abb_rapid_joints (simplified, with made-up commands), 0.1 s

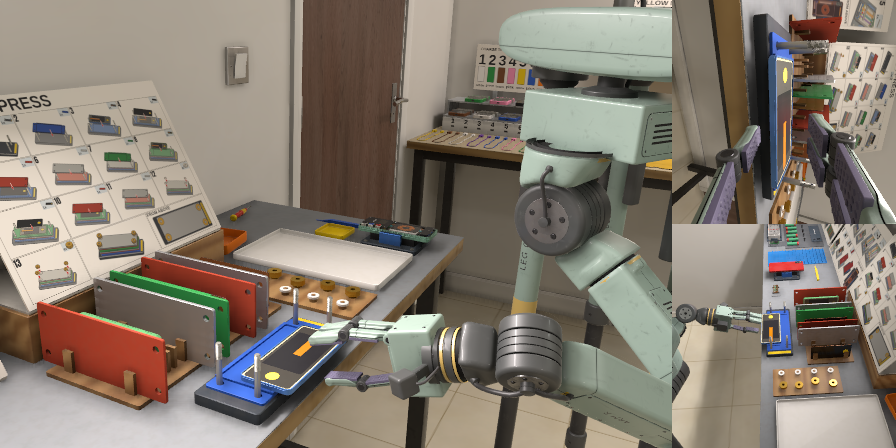R joints -103 52 87 134 74 58 -50, 622 -21 896, 46 -84 -29, 14 -25 96, 48. Torso joints 617. Base. Camera 1034 572 1306, -54 -78 -31, -83 56 3
MoveAbsJ [-102.9,52.0,86.7,134.4,73.5,57.5,-50.3], v10, fine, tool0;
g_MoveTo 48.4;
Set_torso [616.7];
Set_base [0.0,0.0,0.0];

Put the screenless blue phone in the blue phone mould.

MoveAbsJ [-93.3,65.2,79.4,135.7,77.5,59.5,-65.3], v600, fine, tool0;
g_MoveTo 83.9;
